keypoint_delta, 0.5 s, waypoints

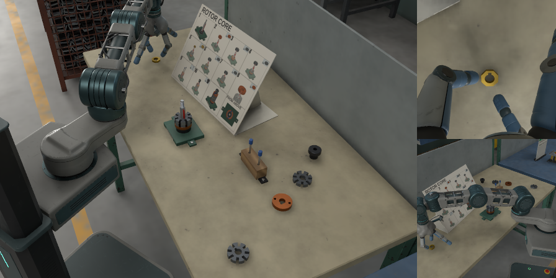R -212 982 1613, 0 100 0, -83 0 55, 42, tips 0 -30 157, 124 0 138, 0 30 157, -124 0 138. Base. Camera 1024, 0 67 74, 100 0 0

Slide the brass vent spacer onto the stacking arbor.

R500518500503500497496499504t500501500i500500500m500500500r501500501
